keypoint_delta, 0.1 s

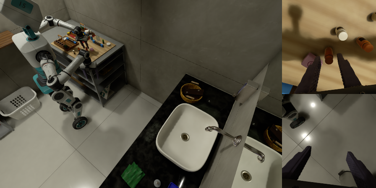R -423 974 906, 0 100 0, 100 0 2, 87. L -667 1118 1543, 2 98 17, -99 0 11, 40. Base. Camera 2007, 1 80 60, 100 -1 0

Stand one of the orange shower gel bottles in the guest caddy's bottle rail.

R500500500 L499500500524500497476500503 B500500500
